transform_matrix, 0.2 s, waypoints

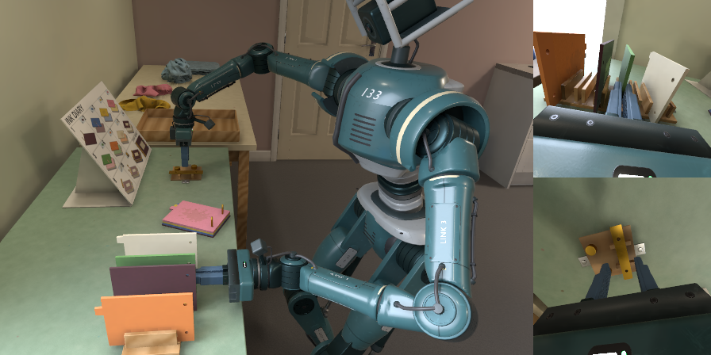R 492 -402 63, 1 0 -100, 15 99 0, 40. L 528 175 64, 99 -14 0, -14 -99 0, 4. Base. Camera 572 801 604, -26 -86 -45, -96 26 5
right matrix: -0.989 0.145 0.010 0.492 0.145 0.989 0.001 -0.402 -0.010 0.003 -1.000 0.063; gripper: 0.040
left matrix: -0.001 -0.139 0.990 0.528 -0.003 -0.990 -0.139 0.175 1.000 -0.003 0.001 0.064; gripper: 0.004
base: 0.000 0.000 0.000

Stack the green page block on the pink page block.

right matrix: -0.988 0.154 0.010 0.492 0.154 0.988 0.001 -0.402 -0.010 0.003 -1.000 0.063
left matrix: -0.002 -0.140 0.990 0.520 -0.001 -0.990 -0.140 0.177 1.000 -0.002 0.001 0.119; gripper: 0.000
base: 0.001 0.000 0.000
